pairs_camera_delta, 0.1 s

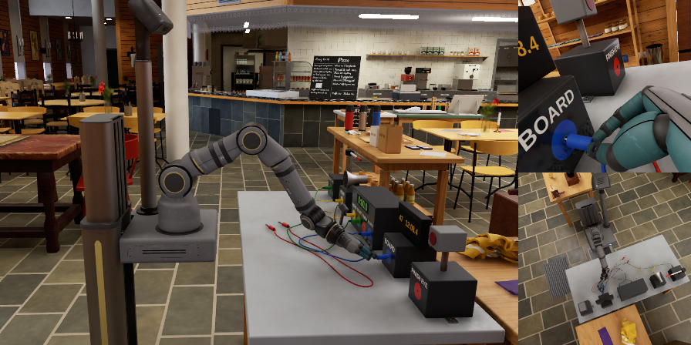R 342 247 1325, 85 49 17, 6 24 -97, 0, tips 13 33 104, 14 47 105, 5 38 53. Base. Camera 588, 2 -97 -23

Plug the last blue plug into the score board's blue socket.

position x=+4 y=-1 z=+1 rotation rx=-0.1 ry=-0.2 rz=-0.1 thumb thumb_x=+1 thumb_y=+8 thumb_z=-3 index index_x=+2 index_y=-9 index_z=-3 middle middle_x=+0 middle_y=-1 middle_z=+0 | base forward=+0 left=+0 turn_left=+0.0
